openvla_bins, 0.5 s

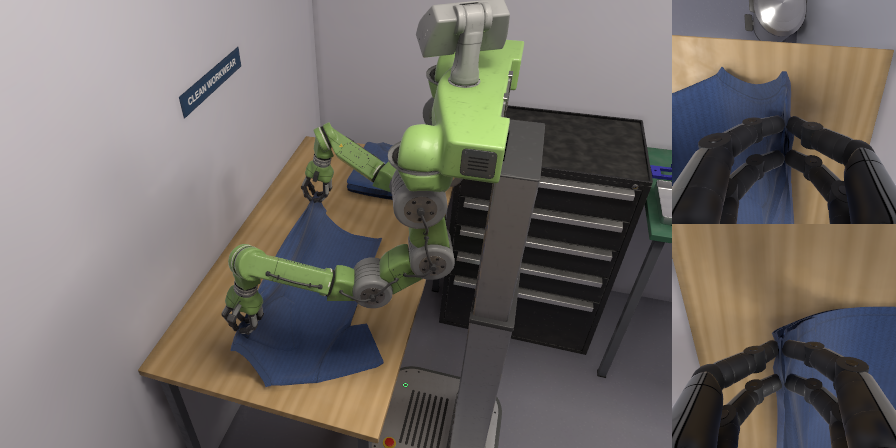R -73 -98 1953, -17 72 68, 93 34 -12, 1, tips 18 -10 145, 18 6 143, -18 7 144, -18 -9 144. L -255 272 1515, -17 71 68, -93 -34 12, 1, tips 18 9 144, 18 -7 144, -18 -7 144, -18 9 145. Base. Camera 1344, -4 -77 -63

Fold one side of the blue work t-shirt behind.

101 147 155 125 135 121 0 128 128 128 128 128 128 128 128 128 128 128 128 101 146 154 125 135 120 0 128 128 128 128 128 128 128 128 128 128 128 128 128 128 128
